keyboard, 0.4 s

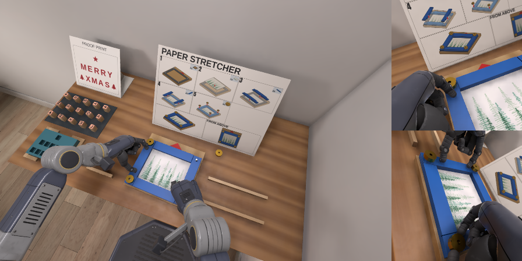R -22 638 84, -1 100 0, -44 0 90, 14, tips 18 27 106, 17 67 108, 6 44 69, -10 41 63, -21 41 56. L -169 623 219, 40 91 -15, -35 0 -94, 48, tips 16 -3 124, 15 -89 124, 7 -43 74, -10 -40 66, -21 -39 59. Base. Camera 1470, 3 88 47, 100 -4 0

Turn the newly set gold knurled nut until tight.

R> x3 thumb -16 3 1 index 14 -5 0 L> index 0 1 0
